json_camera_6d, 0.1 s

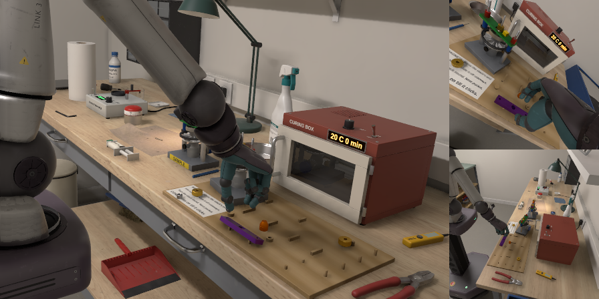R 31 102 918, -7 95 31, 80 -13 58, 34, tips 15 22 124, 24 72 125, 6 72 125, -10 40 65, -21 39 60. Base. Camera 456, 7 -95 -31
{"arm": {"position": [0.031, 0.102, 0.918], "rotation": [-0.595, -0.290, 0.750, 0.801, -0.132, 0.584], "gripper": 0.034, "thumb": [0.015, 0.022, 0.124], "index": [0.024, 0.072, 0.125], "middle": [0.006, 0.072, 0.125], "ring": [-0.010, 0.040, 0.065], "little": [-0.021, 0.039, 0.060]}, "base": [0.000, 0.000, 0.000]}

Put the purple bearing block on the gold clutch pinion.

{"arm": {"position": [0.029, 0.119, 0.922], "rotation": [-0.588, -0.291, 0.754, 0.805, -0.130, 0.578], "gripper": 0.034, "thumb": [0.015, 0.022, 0.124], "index": [0.024, 0.072, 0.125], "middle": [0.006, 0.072, 0.125], "ring": [-0.010, 0.040, 0.065], "little": [-0.021, 0.040, 0.060]}, "base": [0.000, 0.000, 0.000]}
